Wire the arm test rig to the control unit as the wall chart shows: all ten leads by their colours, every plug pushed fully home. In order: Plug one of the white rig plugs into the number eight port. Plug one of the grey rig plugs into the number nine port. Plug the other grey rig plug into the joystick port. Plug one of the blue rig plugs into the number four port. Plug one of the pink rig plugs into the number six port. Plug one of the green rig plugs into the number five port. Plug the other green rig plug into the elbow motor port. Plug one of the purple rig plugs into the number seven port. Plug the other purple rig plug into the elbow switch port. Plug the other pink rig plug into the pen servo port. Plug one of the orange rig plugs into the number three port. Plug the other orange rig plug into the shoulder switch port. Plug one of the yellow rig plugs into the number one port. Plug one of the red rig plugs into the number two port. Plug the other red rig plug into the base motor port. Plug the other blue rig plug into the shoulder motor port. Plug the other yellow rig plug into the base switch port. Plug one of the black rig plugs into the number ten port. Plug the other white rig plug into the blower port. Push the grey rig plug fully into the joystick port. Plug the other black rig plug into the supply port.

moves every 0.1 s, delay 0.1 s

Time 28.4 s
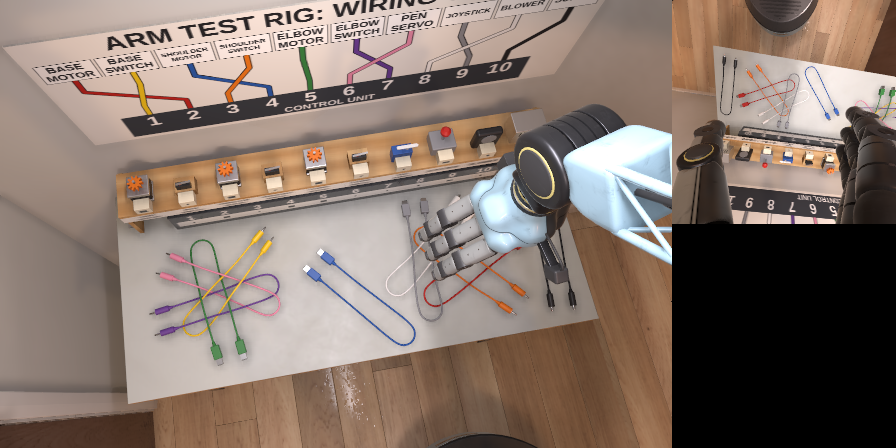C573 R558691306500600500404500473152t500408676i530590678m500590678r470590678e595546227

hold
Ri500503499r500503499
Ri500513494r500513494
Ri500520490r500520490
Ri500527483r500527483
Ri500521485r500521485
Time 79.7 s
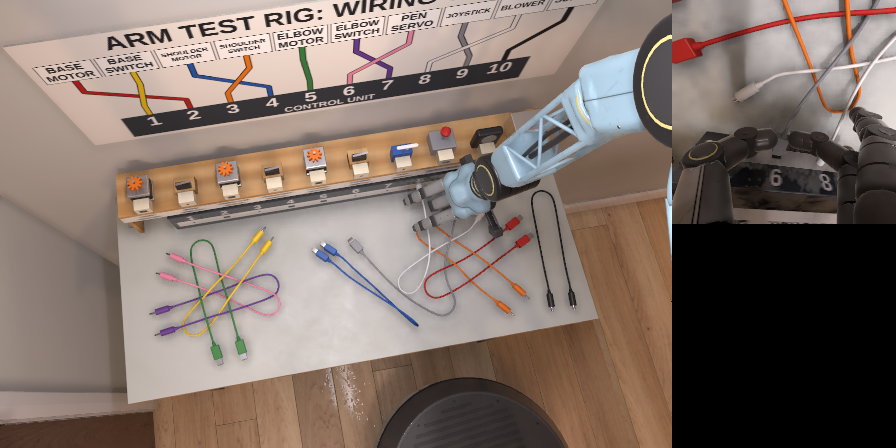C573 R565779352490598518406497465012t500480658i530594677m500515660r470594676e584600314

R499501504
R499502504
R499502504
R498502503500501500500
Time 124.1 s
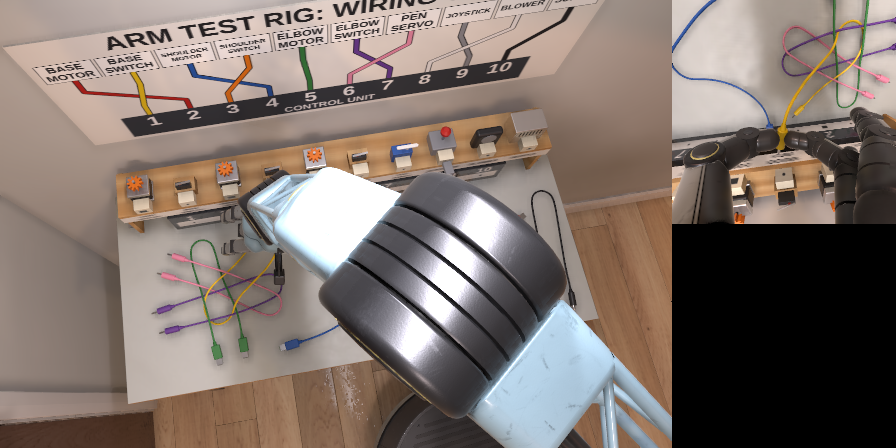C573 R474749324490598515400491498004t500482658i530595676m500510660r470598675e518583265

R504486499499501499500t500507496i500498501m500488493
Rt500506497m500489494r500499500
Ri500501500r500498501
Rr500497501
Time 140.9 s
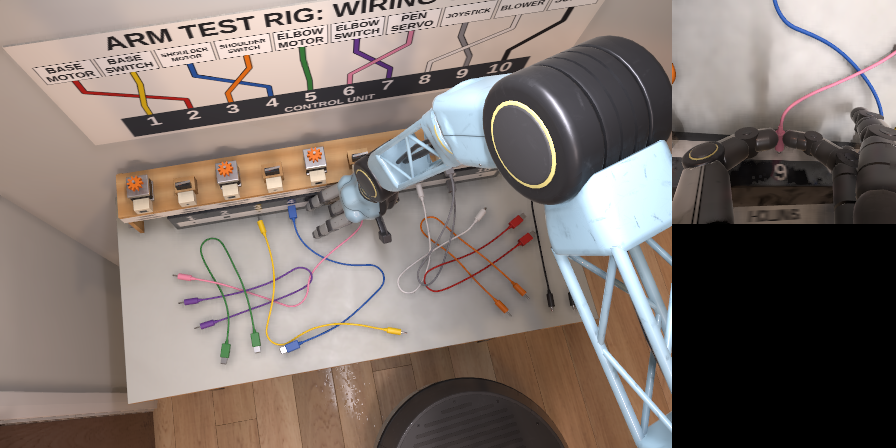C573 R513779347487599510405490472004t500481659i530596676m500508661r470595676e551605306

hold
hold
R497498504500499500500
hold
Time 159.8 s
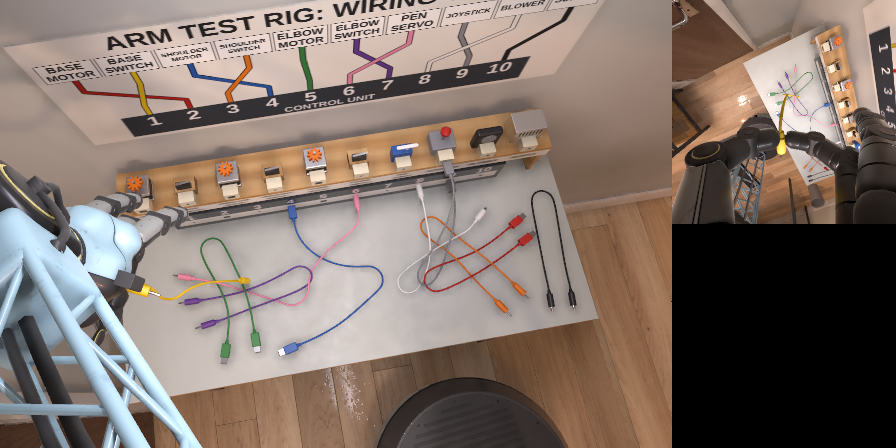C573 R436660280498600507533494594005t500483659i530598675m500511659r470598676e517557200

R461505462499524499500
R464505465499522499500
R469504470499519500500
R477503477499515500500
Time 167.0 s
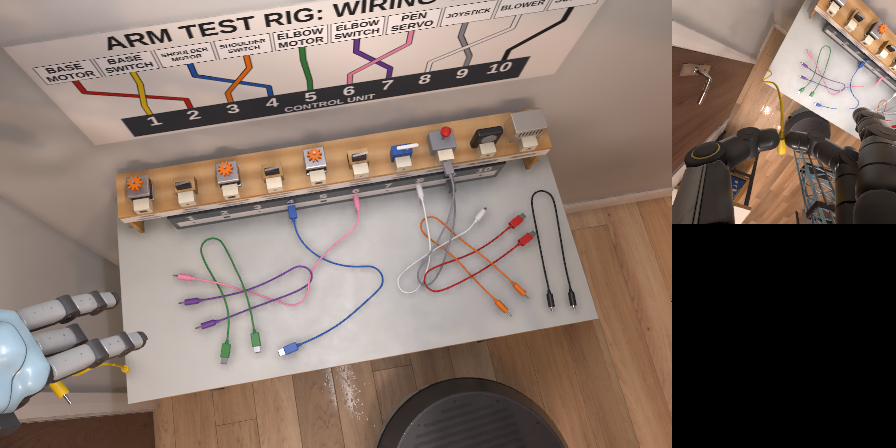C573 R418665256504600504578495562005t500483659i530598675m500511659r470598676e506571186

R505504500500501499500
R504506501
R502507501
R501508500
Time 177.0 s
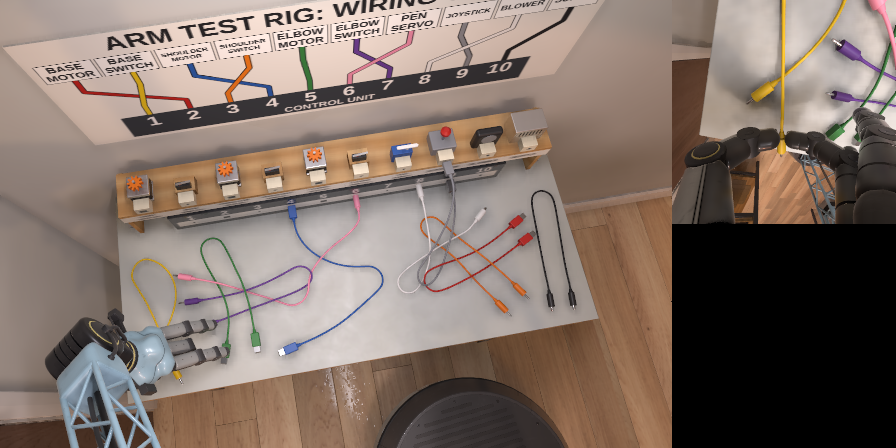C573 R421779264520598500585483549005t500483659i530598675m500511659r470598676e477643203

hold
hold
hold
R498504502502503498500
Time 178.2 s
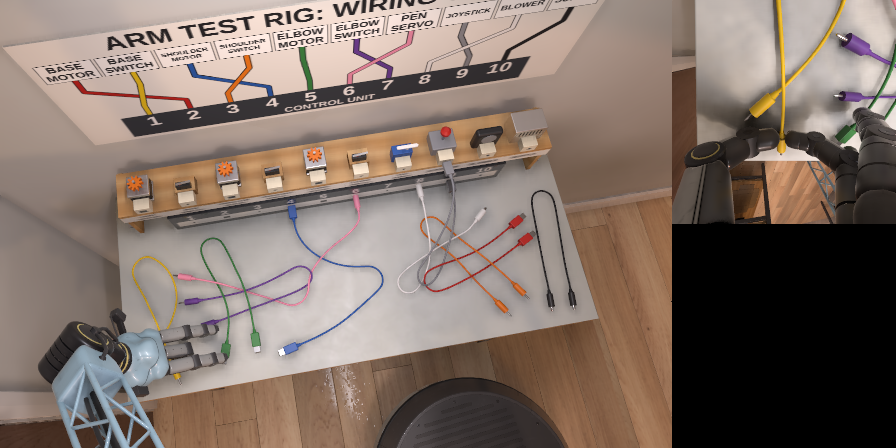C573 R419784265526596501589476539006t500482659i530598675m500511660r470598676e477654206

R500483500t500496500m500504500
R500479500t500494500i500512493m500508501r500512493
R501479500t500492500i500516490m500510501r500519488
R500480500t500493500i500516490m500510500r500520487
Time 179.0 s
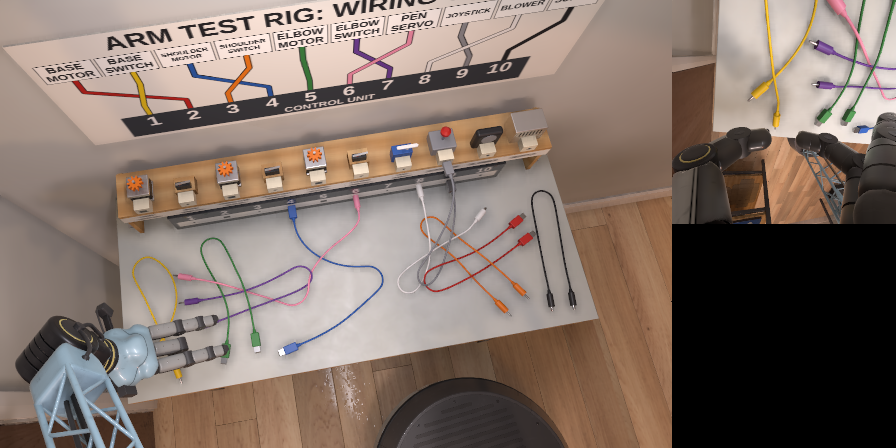C573 R419767265526597501589476539029t500473657i530621660m500525660r470622659e477642201

R513459507498499501500i500505496e505462496
R530469516496499503500e507457503
R547484525494499505500i500503497e508457516
R556494530492499506500e510460526
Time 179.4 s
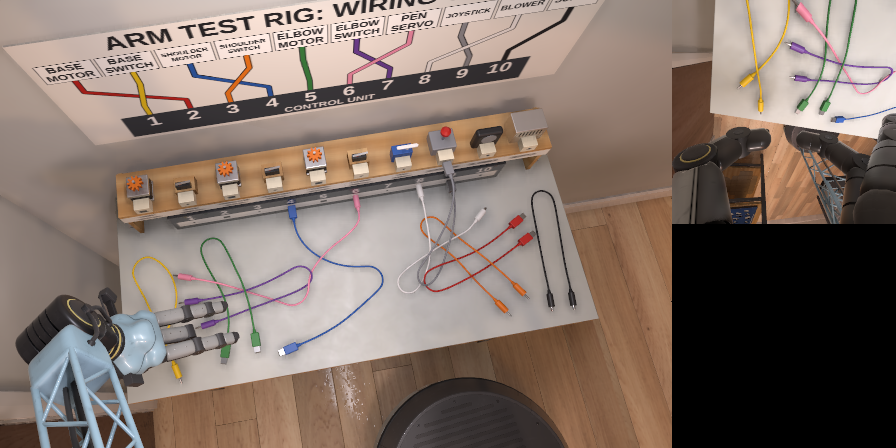C573 R428752269522598497589481542030t500472657i530624657m500525660r470624657e479625200

R557498530491499506500e511466534
R553505528492498505500
R547513525493498504500
R531524516496499503500
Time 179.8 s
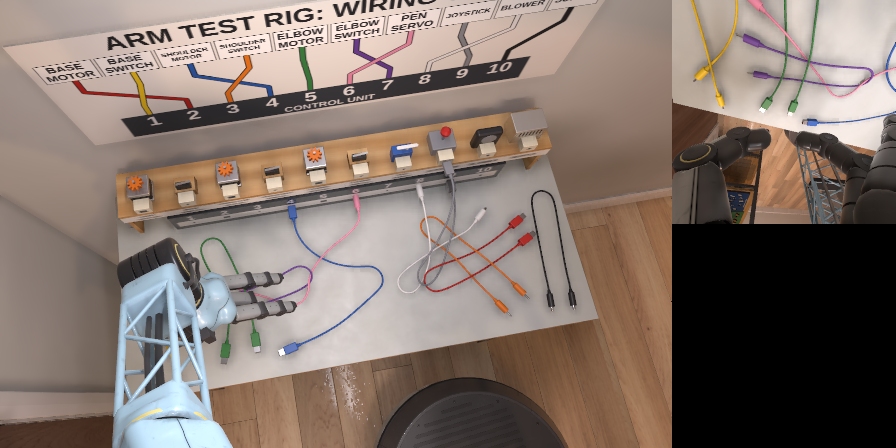C573 R452753282513598486589495546030t500472657i530624657m500525660r470624657e484610214

R514532508498500501500
R504535501e494525511
R501534500500500500500e493527506
R501531500e494525505
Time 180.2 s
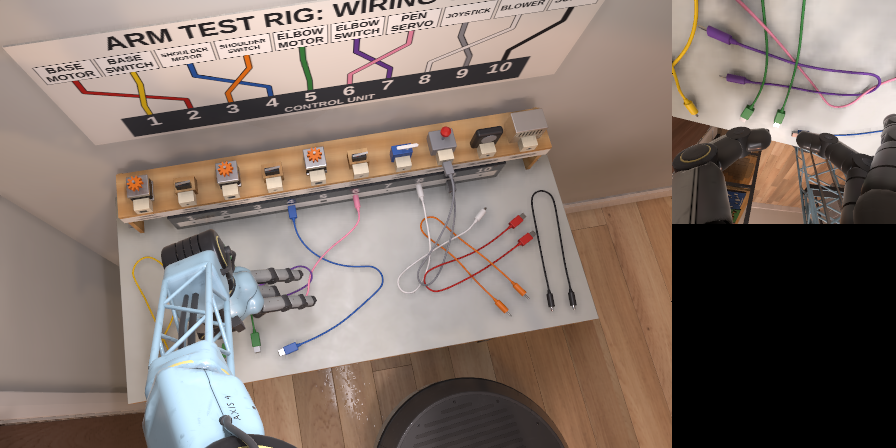C573 R458767285511598482589498546030t500472657i530624657m500525660r470624657e484615224

R501527500
R500516500
hold
hold
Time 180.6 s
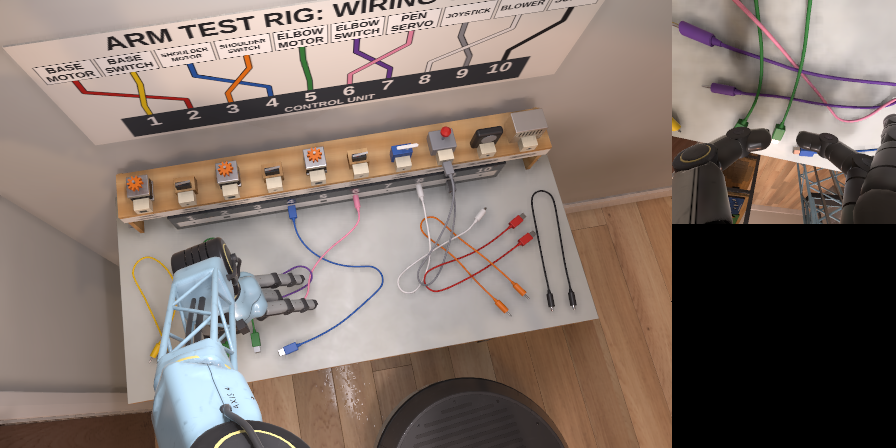C573 R458777285511598482589498546030t500472657i530624657m500525660r470624657e482623227

hold
R501507496500495500500
R503514491500489500500t500502500m500499500
R503517489500489500500i500499501m500498499r500499501
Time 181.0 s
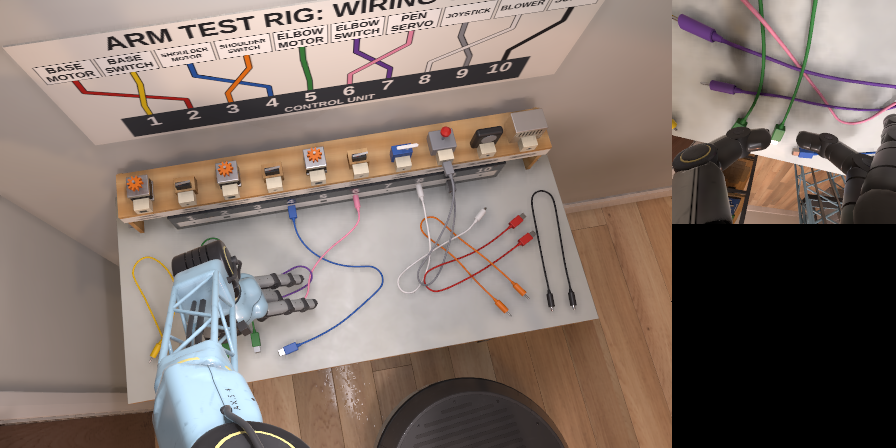C573 R458778284512598483586498551030t500472657i530624657m500525660r470624657e482624226

R502517491500491500500t500504499i500495504m500493498r500495504
R502515496500494500500t500500501i500501500m500499500r500501500
R501512499t500503499i500498502m500496499r500498502
R501506500t500499501i500503498m500502502r500503498
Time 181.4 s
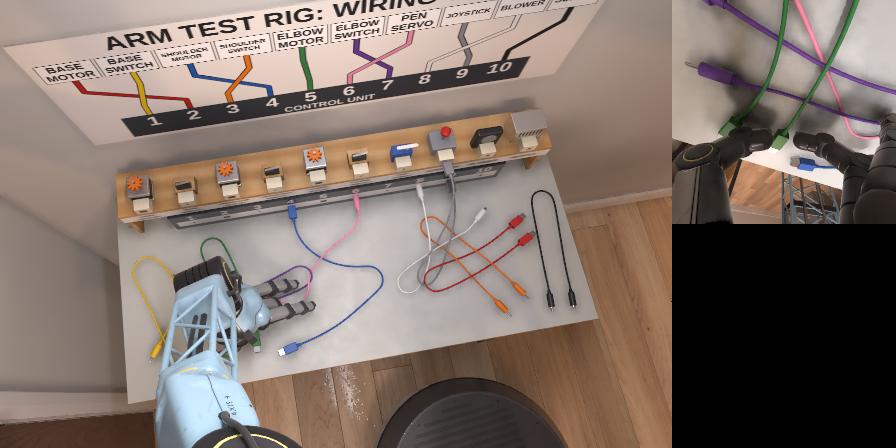C573 R459785281514598485579498561024t500475657i530623659m500522659r470623659e481628226

Rm500502501
hold
R500500500t500502500m500498500
Rt500505500m500495500
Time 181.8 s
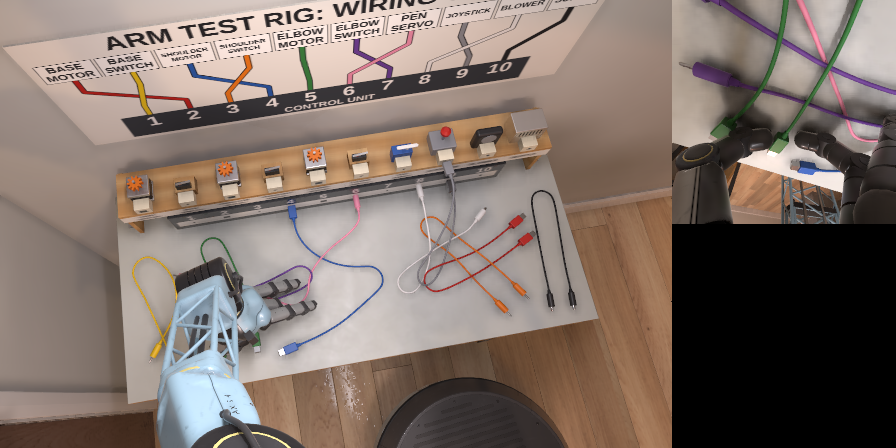C573 R459786281514598485579498561025t500475658i530625657m500523660r470625657e481629226

Rt500505500
Rt500504500m500495500
Rt500503500m500495500
Rt500503500m500495500
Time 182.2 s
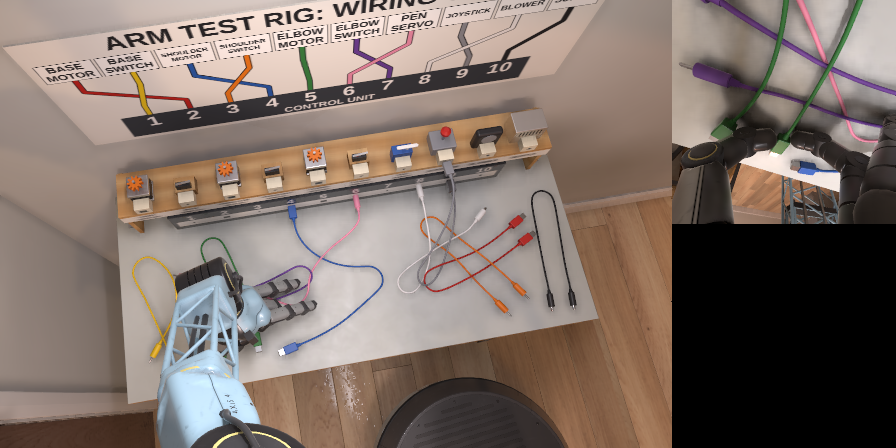C573 R459786281514598485579498561015t500479658i530625657m500518660r470625657e481629226

Rt500503498i500498501m500493496r500498501
Rt500508495i500495504m500486491r500495504
Rt500511492i500493506m500481487r500493506
Rt500511493i500492506r500492506
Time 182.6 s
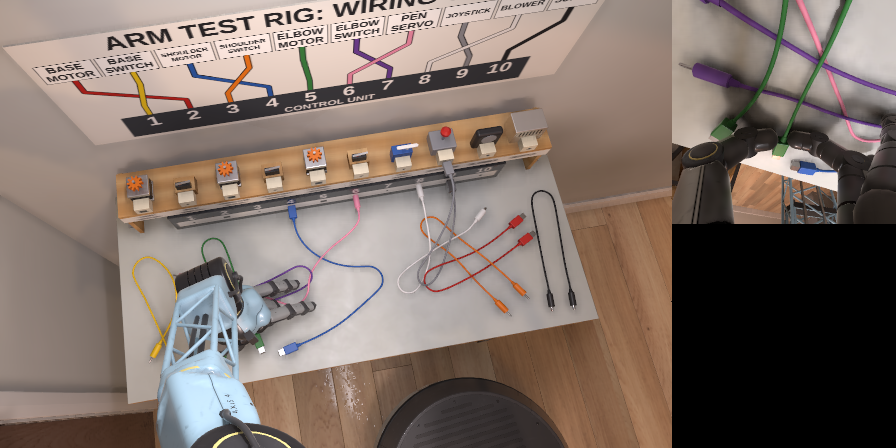C573 R459786281514598485579498561011t500481657i530622659m500515659r470621660e481629226

Rt500514493i500492506m500479488r500492506
R500497499i500492506r500492506
R500493499i500492506m500478487r500492505
R500487500t500514492i500492506r500492505e501491496
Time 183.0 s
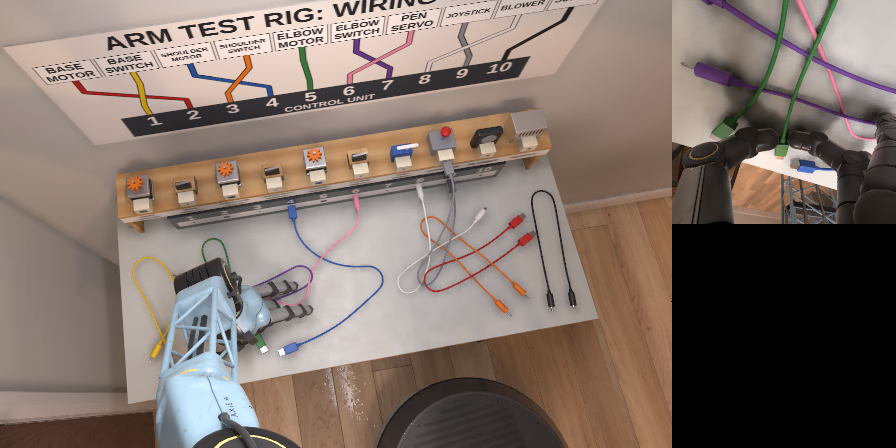C573 R459785281514598485579498561010t500481658i530617663m500514660r470612667e481629225

R500482500t500512494i500492505m500482490r500492505
R500487500t500508496i500492505m500487494r500492505
Rt500507496i500492505m500489494r500492504
Ri500492505
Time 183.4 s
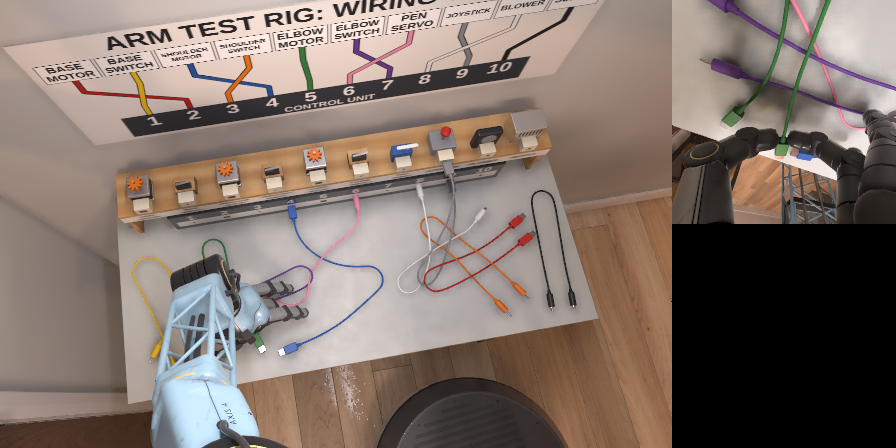C573 R459780281514598485579498561009t500482658i530607670m500514661r470601674e482624224

R500499500i500492504r500496502
Ri500493503r500496501
hold
Ri500497502
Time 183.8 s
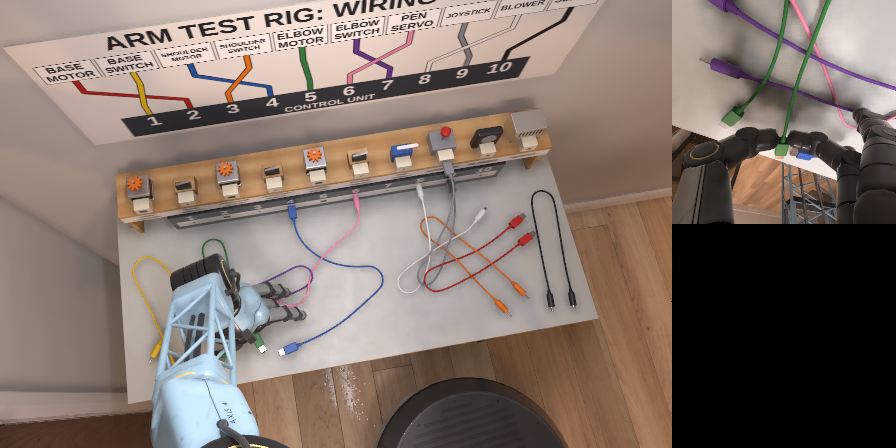C573 R459780281514598485579498561009t500482658i530596675m500514661r470594676e482624224

hold
hold
R501505500
R501511500
R500515500
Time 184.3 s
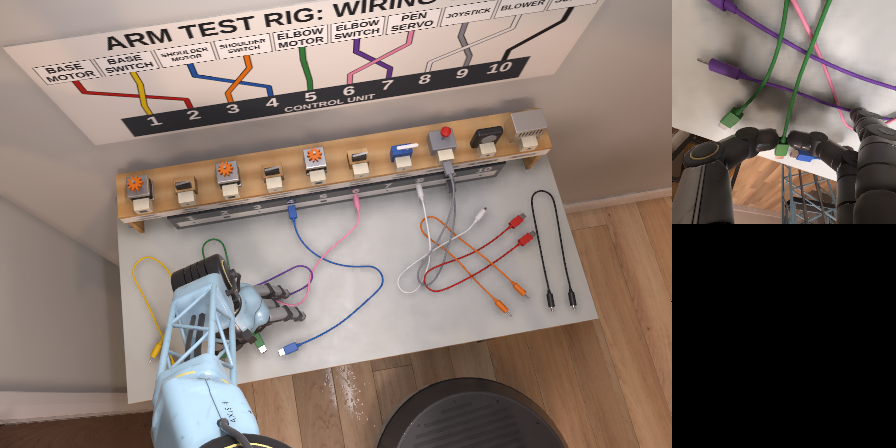C573 R459781281514598485579498561009t500482658i530595677m500514661r470594676e482625224

R501516500i500500499r500501500
R502514501t500504497i500506497m500493495r500509496
Rt500499499i500516491m500501498r500520489
Rt500495500i500523486m500507499r500523486
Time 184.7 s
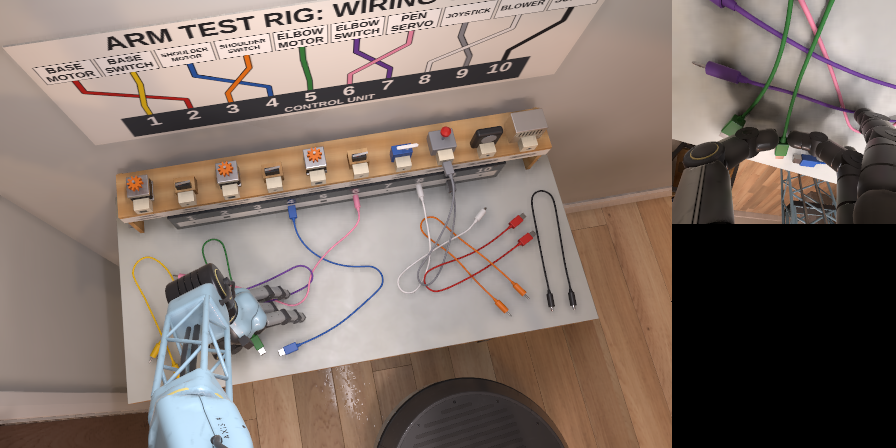C573 R458784280517598489580494560010t500481658i530600673m500514660r470599674e480629221

Rt500495500i500520486m500508500r500519487
R502504502t500495500i500516487m500506501r500512491
Rt500497500i500510491r500507494
Rt500499500i500510490
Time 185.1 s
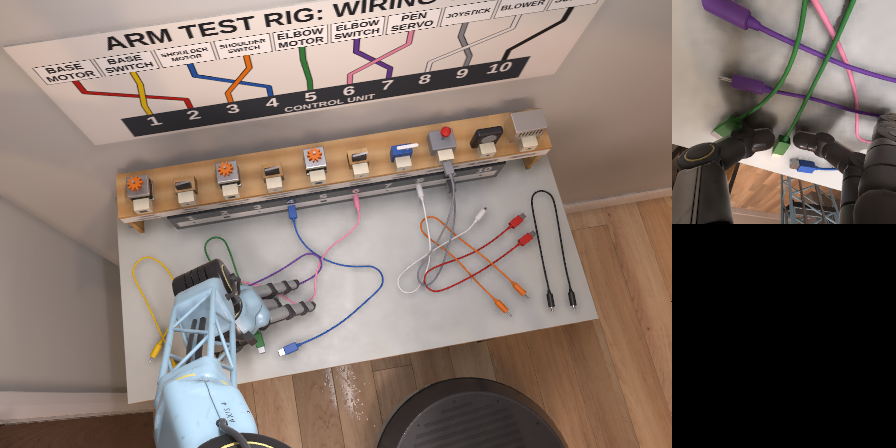C573 R459786281515598486579497561022t500477658i530623658m500521660r470622659e481629224

Ri500503497
Ri500497503
R501500499
R502500497
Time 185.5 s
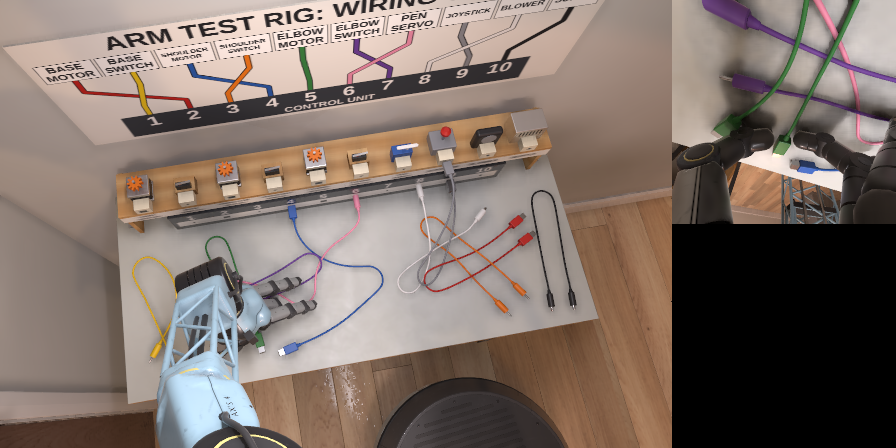C573 R459786281514598485579498561022t500476658i530627654m500522660r470624657e481629225

R503500496i500498502
R503501495
R503501494
R502500496
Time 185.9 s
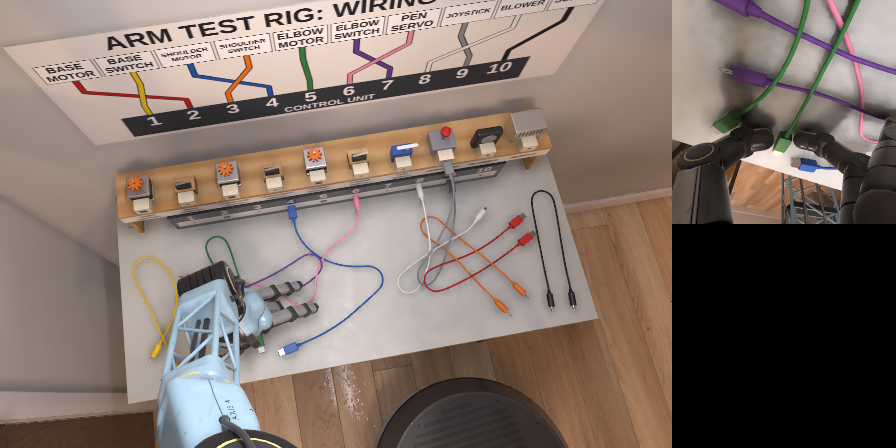C573 R460786279514598485579498561022t500476658i530626656m500522660r470624657e481628225

hold
R501500500i500498502
Rt500504500i500499501m500497500
Rt500505500m500495500
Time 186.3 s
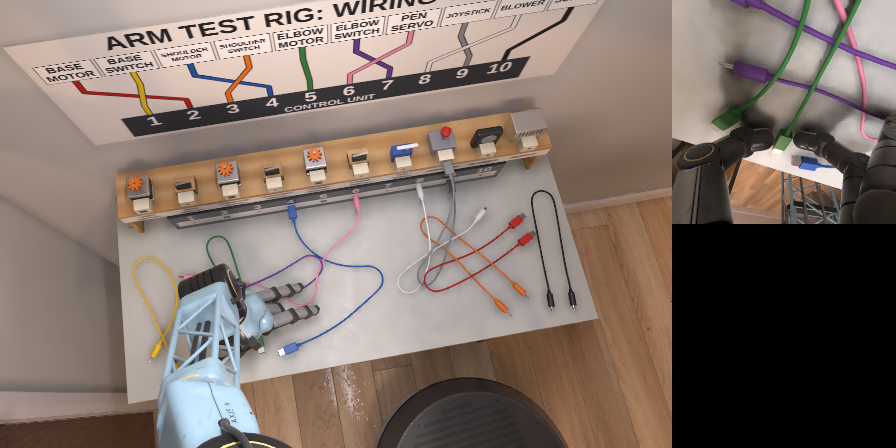C573 R461786278514598485579498561022t500476658i530626656m500522660r470624657e481628224

hold
Rt500501500m500499500
Rt500504498i500497502m500492496r500497503
Rt500509495i500494505m500484491r500494505
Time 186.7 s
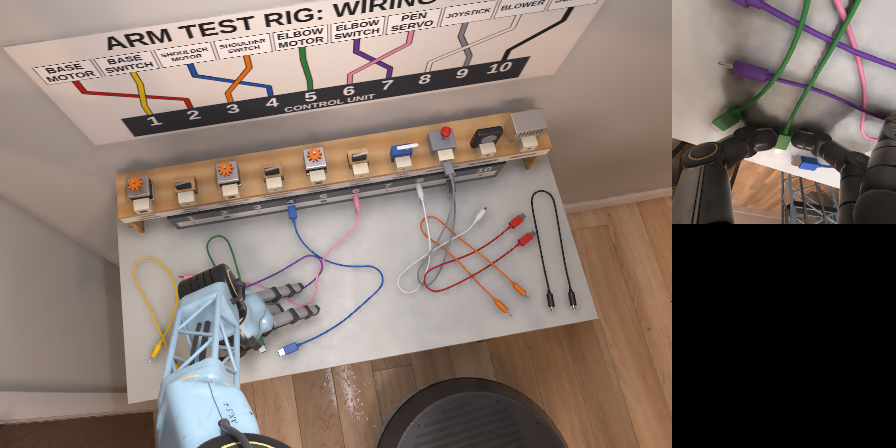C573 R461786278514598485579498561016t500480658i530626656m500518660r470624657e481628224

Rt500513492i500493506m500478487r500493506
Rt500513493i500493506r500492506
Rt500513493i500493506r500492506
Ri500493506m500479489r500492506
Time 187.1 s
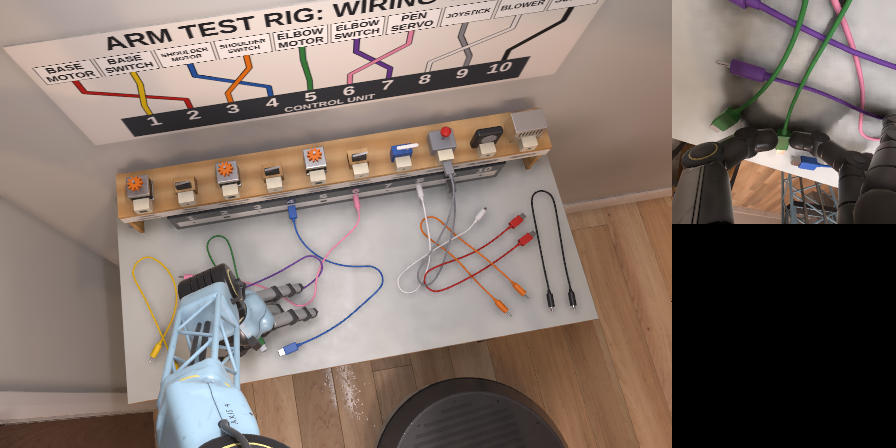C573 R461786278514598485579497561012t500481657i530624658m500516659r470616664e481628224

R500499499t500513493i500493506r500492505
R499496499t500514493i500493506m500479488r500492505
R499491499i500492506r500492505
R500486500i500492506r500492505
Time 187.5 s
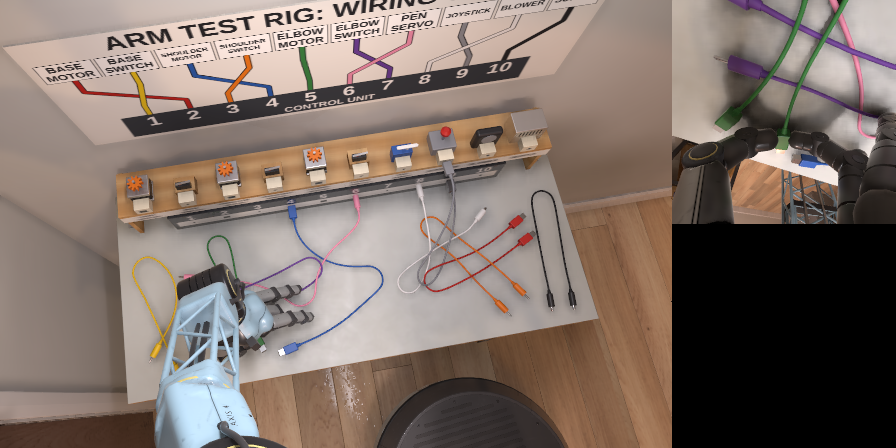C573 R461785278514598485579498561011t500481657i530619662m500515659r470606670e481627223

R501486500i500492506m500478487r500492504
R501491500i500492505
R500495500i500492505r500496502
Ri500492505r500497501
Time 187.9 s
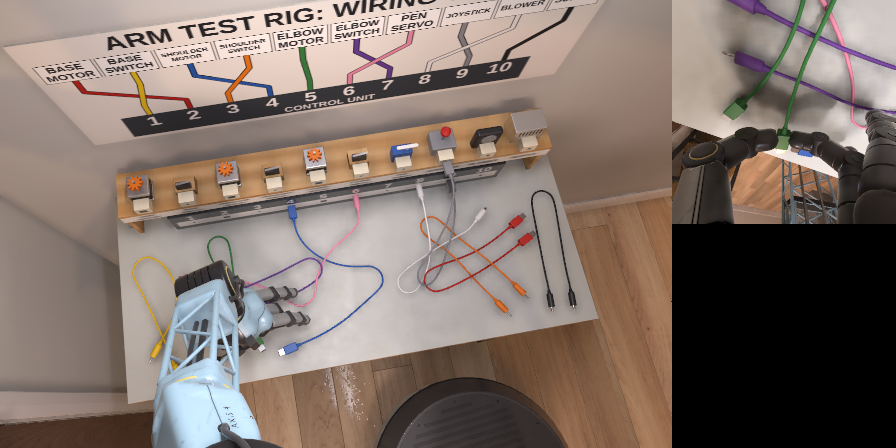C573 R461780278514598485579498561011t500481658i530609669m500515659r470597675e482623223

Ri500492505
Ri500493504
hold
R501491501
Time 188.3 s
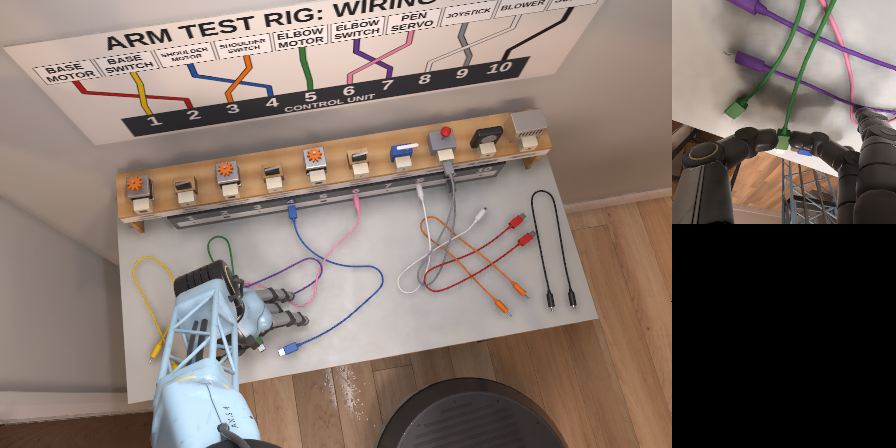C573 R461780278514598485579498561011t500481658i530600674m500515659r470594676e482622223

R501475501500498500500e503482492
R505464503500492500500i500498501e505474490
R511461507500482500500
R516471512500472499500
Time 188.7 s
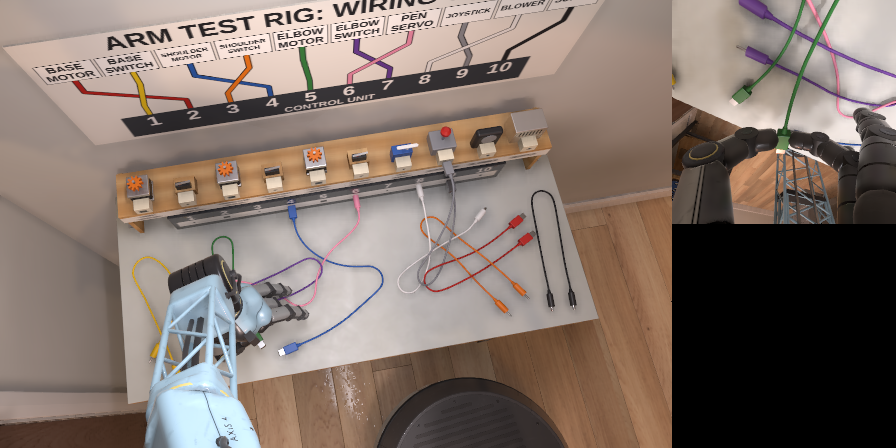C573 R462768279515598486574498568011t500481658i530598675m500515659r470594676e483615221

R520486515500465499500
R523497516499462499500
R523499517499461499500e506489508
R524500517500461500500e506488508
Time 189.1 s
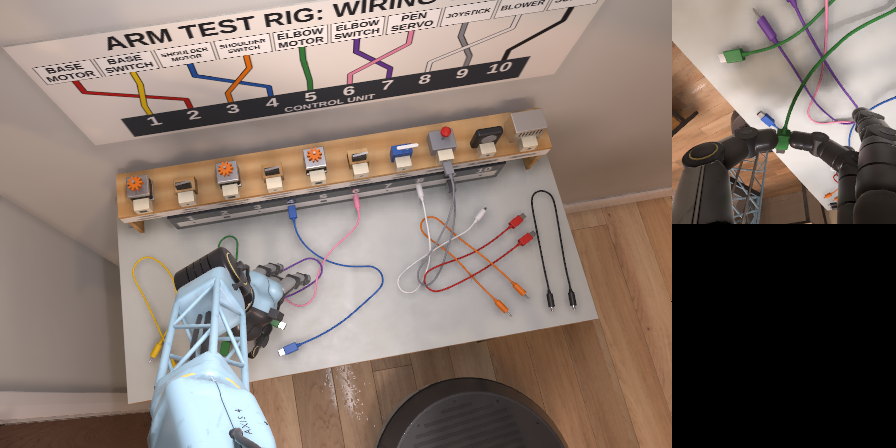C573 R471763286520598495529499596011t500481658i530597676m500515659r470595676e487606223

R523499516500461500500
R523498518500462500500
R524499519500462500500
R524498519500461500500
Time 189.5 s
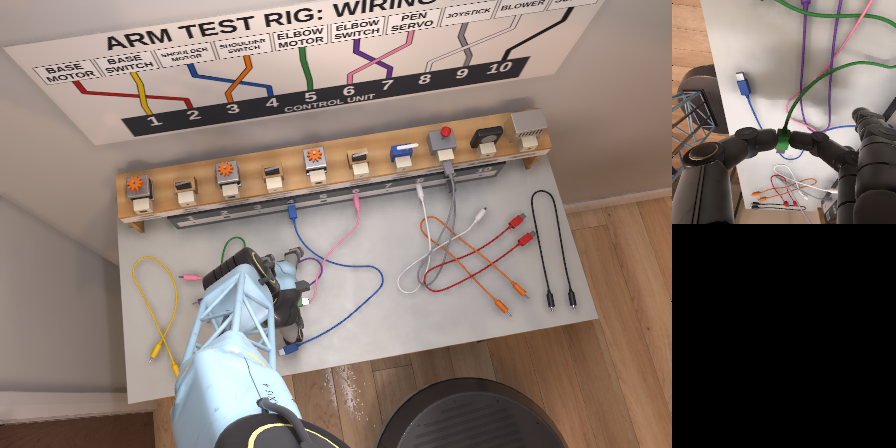C573 R481763294519598507470499595011t500481658i530597676m500515659r470595676e491599229

R524498519500461500500
R523498521500461500500
R521499522500462500500
R517500525501462500500
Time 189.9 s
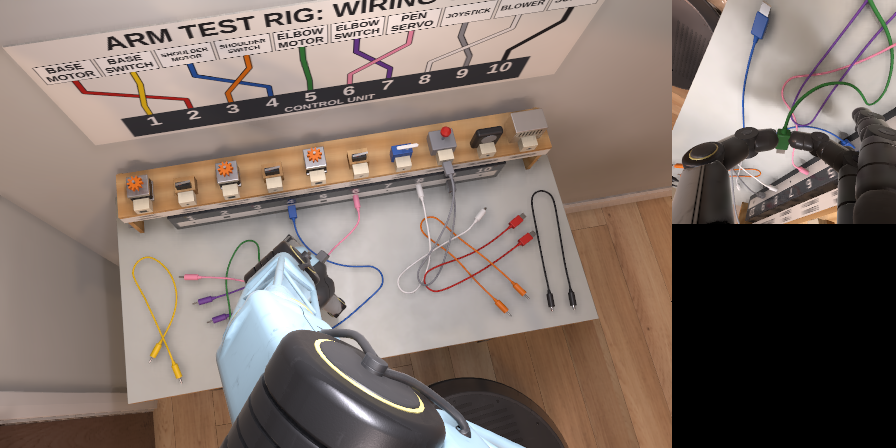C573 R491762303512598517421499562011t500481658i530597676m500515659r470595676e499591242

R511502528501461500500
R507506533501462500500
R504512537501464500500
R503518538501469500500
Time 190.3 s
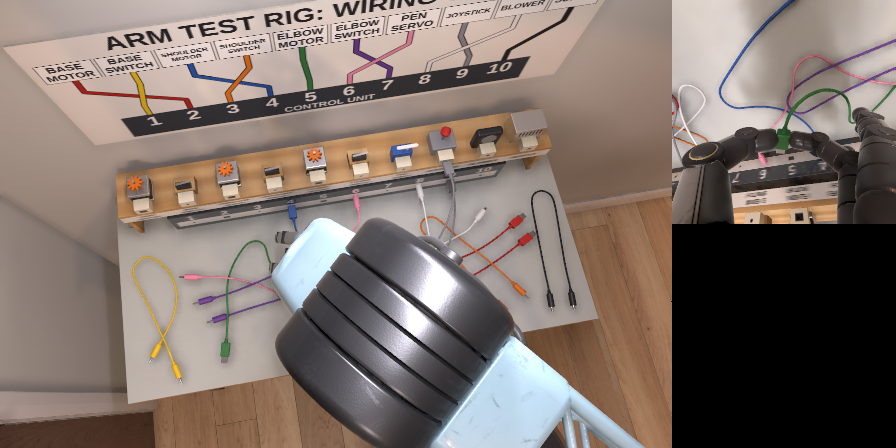C573 R496764316501597523400499507011t500481658i530597676m500515659r470595676e510589260

R504523536500476500500
R504525532500482501500
R504524529500487501500
R502519524500492501500
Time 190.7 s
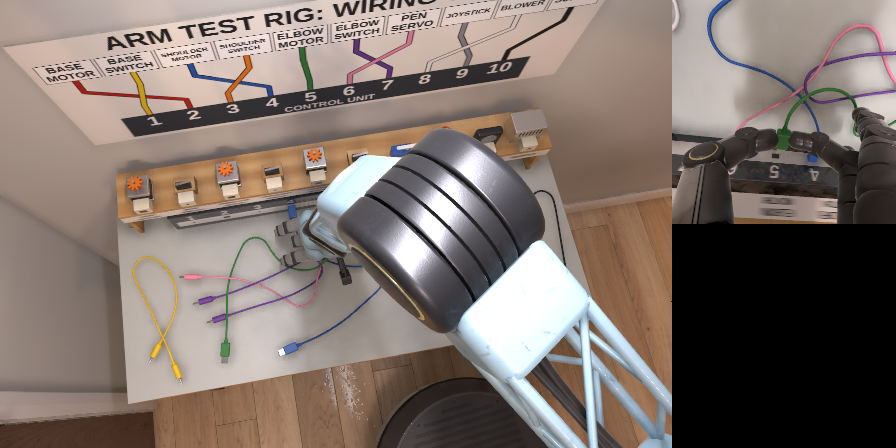C573 R497774332493597522404500473011t500481658i530597676m500515659r470595676e520597279

R500513520
R499507513500499501500
hold
hold
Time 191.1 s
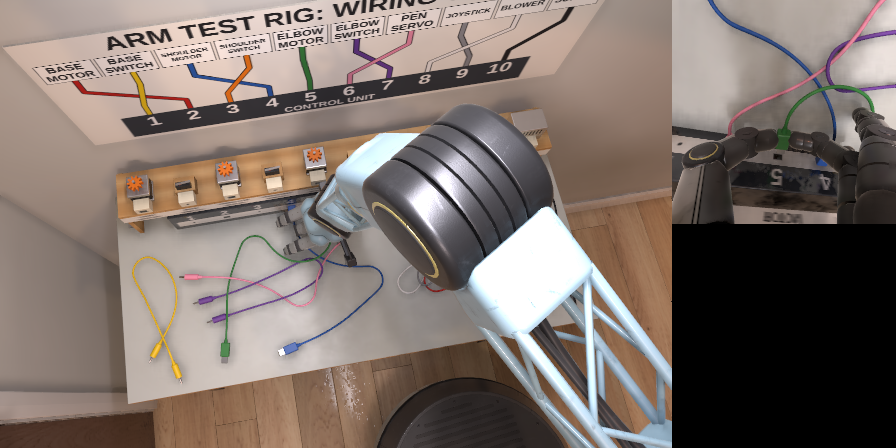C573 R497779339492597521406499467011t500481658i530597676m500515659r470595676e525604288

R500500500
hold
R501500501
R501499503
